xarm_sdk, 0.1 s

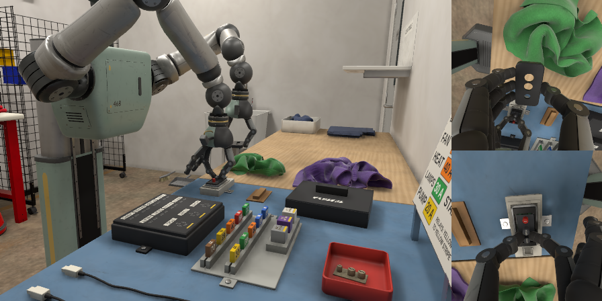R 438 8 49, 0 -1 -100, -100 2 0, 6, tips 0 -13 145, 23 90 138, 0 11 146, -23 92 138. L 442 184 117, -4 0 -100, 99 14 -4, 36, tips 0 29 145, 23 -24 146, 0 -24 146, -23 -24 146. Base. Camera 793 -901 324, -33 92 -20, 94 34 1
right.set_servo_cartesian([438.0, 8.1, 48.9, 179.7, -0.7, -91.2])
right.set_gripper_position(42)
right.move_thumb(0.0, -13.0, 144.6)
right.move_index(23.0, 90.4, 137.9)
right.move_middle(0.0, 10.9, 146.4)
right.move_ring(-23.0, 91.6, 138.3)
left.set_servo_cartesian([442.4, 183.5, 116.6, -177.9, -0.2, 98.1])
left.set_gripper_position(240)
left.move_thumb(0.0, 29.5, 144.8)
left.move_index(23.0, -23.9, 146.4)
left.move_middle(0.0, -23.8, 146.4)
left.move_ring(-23.0, -23.7, 146.5)
base.move(0.0, 0.0, 0.0)

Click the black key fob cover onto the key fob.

right.set_servo_cartesian([438.0, 8.1, 49.2, 179.7, -0.7, -91.3])
right.set_gripper_position(160)
right.move_thumb(0.0, -24.0, 144.6)
right.move_index(23.0, 96.4, 133.9)
right.move_middle(0.0, 21.9, 146.4)
right.move_ring(-23.0, 97.6, 133.3)
left.set_servo_cartesian([442.2, 174.5, 116.7, -177.9, -0.3, 98.1])
left.set_gripper_position(141)
left.move_thumb(0.0, 5.1, 136.6)
left.move_index(23.0, -9.4, 141.7)
left.move_middle(0.0, -9.2, 141.7)
left.move_ring(-23.0, -9.1, 141.7)
base.move(-0.1, 0.0, 0.0)
